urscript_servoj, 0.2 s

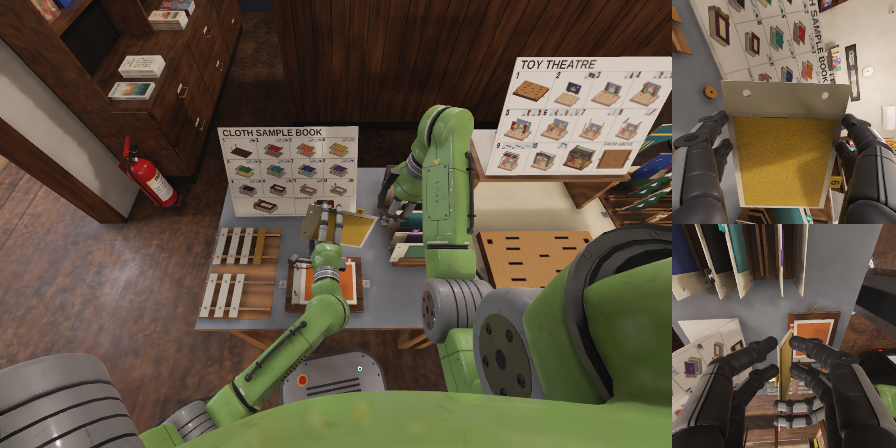R joints 11 -28 89 54 128 158 -63, 451 -209 1051, 0 25 -97, -99 16 4, 12, tips 18 -14 147, 18 14 146, -18 14 146, -18 -14 147. L joints -56 -28 27 91 93 59 44, 469 -46 984, 96 -11 -25, 20 -34 92, 124, tips 18 71 147, 18 -69 147, -18 -69 147, -18 71 147. Torso joints 814. Base. Head -10 60. Camera 97 -12 1644, 49 -9 -87, -17 -98 0
servoj([0.1988, -0.4942, 1.5560, 0.9357, 2.2263, 2.7551, -1.1067]) # right
rq_move(231) # right
set_thumb([0.018, -0.014, 0.147]) # right
set_index([0.018, 0.014, 0.146]) # right
set_middle([-0.018, 0.014, 0.146]) # right
set_ring([-0.018, -0.014, 0.147]) # right
servoj([-0.9714, -0.4870, 0.4729, 1.5876, 1.6278, 1.0313, 0.7618]) # left
rq_move(4) # left
set_thumb([0.018, 0.071, 0.147]) # left
set_index([0.018, -0.069, 0.147]) # left
set_middle([-0.018, -0.069, 0.147]) # left
set_ring([-0.018, 0.071, 0.147]) # left
set_torso([0.814])
set_base([0.000, 0.000, 0.0000])
set_head([-0.1753, 1.0460])

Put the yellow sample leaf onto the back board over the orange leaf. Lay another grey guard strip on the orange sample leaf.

servoj([0.2435, -0.5188, 1.5765, 0.8714, 2.1336, 2.7136, -1.1768]) # right
rq_move(230) # right
set_index([0.018, 0.013, 0.146]) # right
set_middle([-0.018, 0.014, 0.147]) # right
servoj([-0.9464, -0.5526, 0.6081, 1.6372, 1.9366, 1.2285, 0.4369]) # left
rq_move(35) # left
set_thumb([0.018, 0.053, 0.151]) # left
set_index([0.018, -0.034, 0.151]) # left
set_middle([-0.018, -0.034, 0.151]) # left
set_ring([-0.018, 0.031, 0.151]) # left
